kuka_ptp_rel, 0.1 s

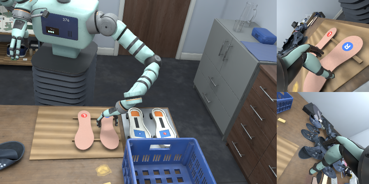R joints 136 47 -98 101 -111 84 -122, 496 -15 411, 0 0 -100, 100 0 0, 81, tips 13 -10 103, 18 89 104, 3 90 105. L joints 15 64 -18 98 117 -77 -43, 410 336 39, 0 0 -100, -26 97 0, 68, tips 12 2 105, 18 -80 106, 3 -79 105. Torso joints 241. Base. Camera 1394 432 961, -81 2 -58, -9 98 16

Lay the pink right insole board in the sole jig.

L: PTP_REL {A1 0.03, A2 -0.52, A3 -0.23, A4 -0.62, A5 -0.35, A6 0.13, A7 -0.53}
